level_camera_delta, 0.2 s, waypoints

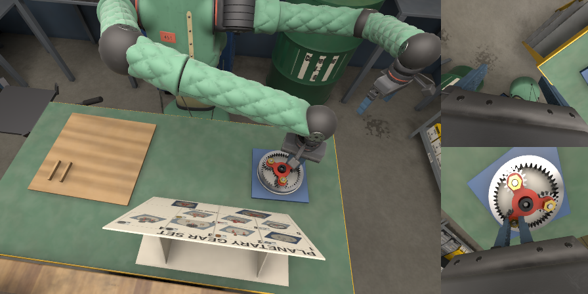R 243 683 346, 0 100 0, -93 0 36, 18. L 521 617 531, 0 100 0, -88 0 -47, 110. Camera 746, 1 86 50, 100 -2 0

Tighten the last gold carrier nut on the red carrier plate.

R499500500500555501482 L500500500
